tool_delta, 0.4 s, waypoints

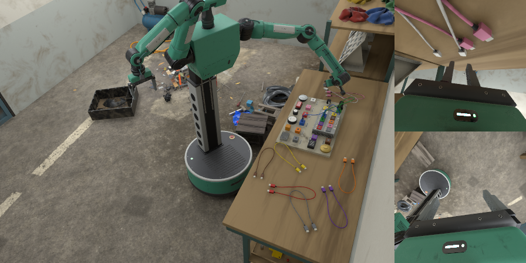R -391 961 1354, 0 100 0, -85 0 -52, 110. L 755 1421 1880, -14 69 71, -98 0 -20, 30. Base. Camera 1471, -8 68 73, 99 12 0

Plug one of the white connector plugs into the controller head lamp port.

R500500500500500500500 L528502523 B500500500
